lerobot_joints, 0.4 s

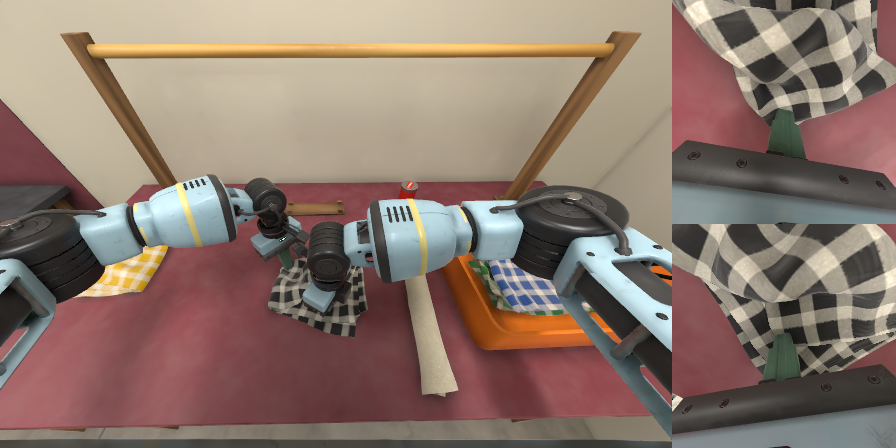R joints 112 11 -104 98 82 -74 29, 432 19 816, 2 4 -100, 87 -49 0, 0. L joints 106 28 -94 82 -91 80 98, 543 130 818, -10 -8 -99, -69 72 0, 0. Torso joints 406. Base. Head 0 45. Camera 195 0 1314, 71 0 -70, 0 -100 0
{"right_j1.pos": 111.8, "right_j2.pos": 10.7, "right_j3.pos": -104.0, "right_j4.pos": 98.3, "right_j5.pos": 81.9, "right_j6.pos": -73.9, "right_j7.pos": 28.8, "right_grip.pos": 0, "left_j1.pos": 106.2, "left_j2.pos": 27.6, "left_j3.pos": -93.6, "left_j4.pos": 81.9, "left_j5.pos": -90.7, "left_j6.pos": 79.6, "left_j7.pos": 97.7, "left_grip.pos": 0, "t1.pos": 405.6, "forward.pos": 0.0, "left.pos": 0.0, "turn_left.pos": 0.0, "pan.pos": 0.1, "tilt.pos": 44.8}

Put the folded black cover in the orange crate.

{"right_j1.pos": 112.0, "right_j2.pos": 13.3, "right_j3.pos": -104.6, "right_j4.pos": 101.7, "right_j5.pos": 81.6, "right_j6.pos": -73.7, "right_j7.pos": 23.0, "right_grip.pos": 0, "left_j1.pos": 106.1, "left_j2.pos": 27.5, "left_j3.pos": -93.7, "left_j4.pos": 81.7, "left_j5.pos": -90.7, "left_j6.pos": 79.5, "left_j7.pos": 97.6, "left_grip.pos": 0, "t1.pos": 405.3, "forward.pos": 0.0, "left.pos": 0.0, "turn_left.pos": 0.0, "pan.pos": 0.1, "tilt.pos": 44.8}
